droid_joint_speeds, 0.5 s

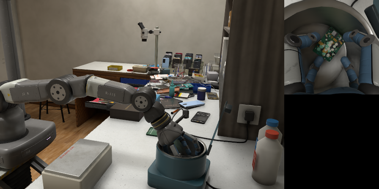R joints -1 72 27 0 43 90, 707 17 83, 62 2 -78, 2 -100 -1, 56, tips 0 -35 123, 34 0 123, 0 35 123, -31 0 122. Torso joints 105. Camera 758 -656 487, -27 92 -29, 96 29 2

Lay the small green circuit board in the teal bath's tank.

[0.00, -0.12, 0.08, 0.00, 0.02, 0.00, 0.55, 0.000, -0.006, 0.000, 0.007, 0.000, 0.001, 0.000, 0.006, 0.000, -0.012, 0.000, 0.000, 0.000]
